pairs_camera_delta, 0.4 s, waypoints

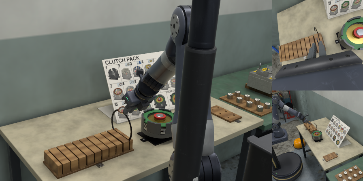R -29 75 1326, -42 52 74, 80 -18 58, 12. Base. Camera 749, 5 -93 -38

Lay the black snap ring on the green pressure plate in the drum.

position x=+1 y=+29 z=+11 rotation rx=+0.2 ry=-0.5 rz=-1.3 | base forward=+0 left=+0 turn_left=+0.0
